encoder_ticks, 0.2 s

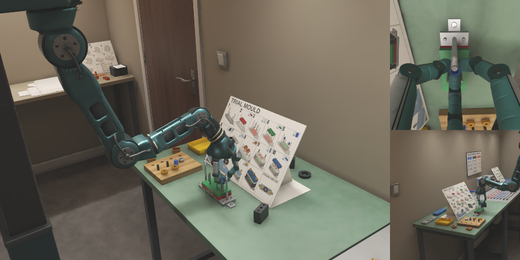R joints 6 12 95 -18 -71 -152, 501 -74 89, -1 0 -100, -84 55 1, 12, tips 0 -14 152, 13 7 152, -12 7 152. Torso joints 831. Base. Camera -147 -954 746, 49 78 -39, 83 -55 -7
2113,2183,3129,1842,1235,313,12,0,-14,152,13,7,152,-12,7,152,831,0,0,2048

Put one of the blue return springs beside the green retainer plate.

2112,2182,3126,1840,1238,316,0,0,-6,148,3,2,146,-2,2,146,831,0,0,2048
